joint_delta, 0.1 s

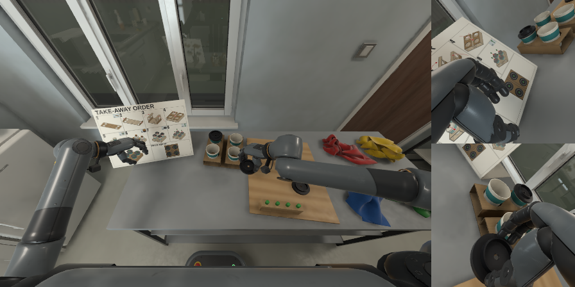R joints 41 79 -69 133 40 -41 43, 477 -144 123, -1 0 -100, 79 62 -1, 54, tips 16 10 124, 27 80 125, 6 82 125, -13 42 57. L joints -5 37 14 114 72 -72 -32, 508 341 134, 13 -21 -97, -77 60 -23, 44, tips 17 -17 124, 26 -77 124, 6 -77 124, -15 -77 121. Torso joints 741. Base. Head 0 49. Camera 129 0 654, 66 0 -75, 0 -100 0

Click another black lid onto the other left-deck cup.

R545404494439513456491485t503530495i499486498m500485497r500499500 L500500500500501500500501t500500500i500501500m500501500r500500500 B500500500 E500500
